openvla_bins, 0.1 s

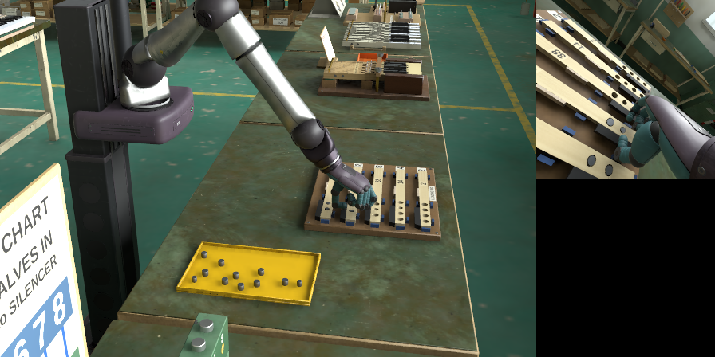R 209 81 1643, 0 91 42, 98 7 -16, 16, tips 17 25 106, 17 69 107, 6 44 74, -10 41 64, -22 41 58. Base. Camera 1621, 0 -91 -42

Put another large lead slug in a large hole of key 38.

119 129 118 128 128 128 43 128 128 128 128 128 128 128 128 128 128 128 129 128 128 128 128 128 128
